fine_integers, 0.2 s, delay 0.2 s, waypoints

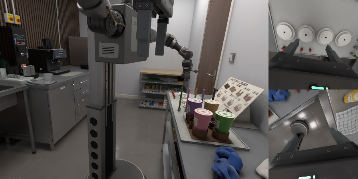R 372 -512 461, 0 0 -100, 0 -100 0, 110. L 397 606 147, 10 1 -100, 16 -99 0, 92. Base. Camera 462 -822 463, -37 89 -27, 92 39 5
37154,-51234,46061,-31407,3,-3,11000,39658,60631,14659,-31249,-2517,-1520,9234,0,0,0

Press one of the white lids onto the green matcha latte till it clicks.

37147,-51256,46052,-31412,1,-4,11000,37736,69770,10460,-31136,-3081,-982,9234,4,0,11
